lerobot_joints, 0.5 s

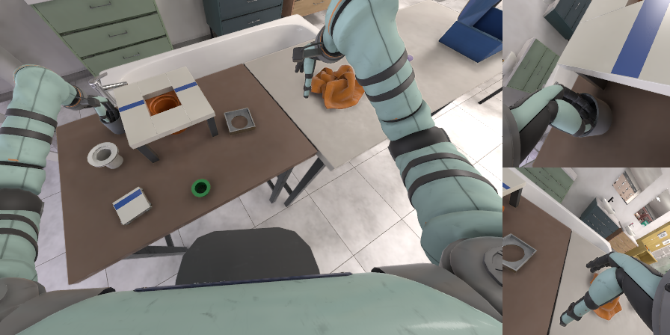R joints 61 40 -22 113 93 -139 101, 538 -170 1010, 0 0 -100, 100 0 0, 81, tips 13 -10 103, 18 89 104, 3 90 105. L joints 41 52 -7 75 78 -95 36, 579 446 846, -20 -1 -98, -98 -7 20, 6, tips 11 -33 102, 18 -54 105, 4 -49 104. Torso joints 209. Base. Camera 145 -7 1310, 44 -4 -90, -6 -100 1
{"right_j1.pos": 61.1, "right_j2.pos": 40.3, "right_j3.pos": -21.6, "right_j4.pos": 113.3, "right_j5.pos": 92.9, "right_j6.pos": -139.2, "right_j7.pos": 100.8, "right_grip.pos": 100, "right_thumb_x.pos": 12.6, "right_thumb_y.pos": -10.3, "right_thumb_z.pos": 103.3, "right_index_x.pos": 17.8, "right_index_y.pos": 89.0, "right_index_z.pos": 104.3, "right_middle_x.pos": 3.4, "right_middle_y.pos": 89.6, "right_middle_z.pos": 105.3, "left_j1.pos": 40.8, "left_j2.pos": 52.5, "left_j3.pos": -7.2, "left_j4.pos": 74.5, "left_j5.pos": 77.6, "left_j6.pos": -94.9, "left_j7.pos": 36.3, "left_grip.pos": 8, "left_thumb_x.pos": 11.4, "left_thumb_y.pos": -32.8, "left_thumb_z.pos": 102.2, "left_index_x.pos": 17.6, "left_index_y.pos": -53.9, "left_index_z.pos": 105.1, "left_middle_x.pos": 4.0, "left_middle_y.pos": -49.0, "left_middle_z.pos": 104.2, "t1.pos": 209.3, "forward.pos": 0.0, "left.pos": 0.0, "turn_left.pos": 0.0}

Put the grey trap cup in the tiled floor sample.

{"right_j1.pos": 61.3, "right_j2.pos": 40.4, "right_j3.pos": -21.6, "right_j4.pos": 113.3, "right_j5.pos": 93.2, "right_j6.pos": -139.3, "right_j7.pos": 101.0, "right_grip.pos": 100, "right_thumb_x.pos": 12.6, "right_thumb_y.pos": -10.3, "right_thumb_z.pos": 103.3, "right_index_x.pos": 17.8, "right_index_y.pos": 89.0, "right_index_z.pos": 104.3, "right_middle_x.pos": 3.4, "right_middle_y.pos": 89.6, "right_middle_z.pos": 105.3, "left_j1.pos": 40.5, "left_j2.pos": 52.1, "left_j3.pos": -7.6, "left_j4.pos": 74.1, "left_j5.pos": 77.3, "left_j6.pos": -94.5, "left_j7.pos": 36.0, "left_grip.pos": 36, "left_thumb_x.pos": 15.2, "left_thumb_y.pos": -14.1, "left_thumb_z.pos": 105.3, "left_index_x.pos": 17.6, "left_index_y.pos": -53.9, "left_index_z.pos": 104.6, "left_middle_x.pos": 2.8, "left_middle_y.pos": -60.6, "left_middle_z.pos": 105.2, "t1.pos": 208.4, "forward.pos": -0.1, "left.pos": 0.0, "turn_left.pos": 0.0}
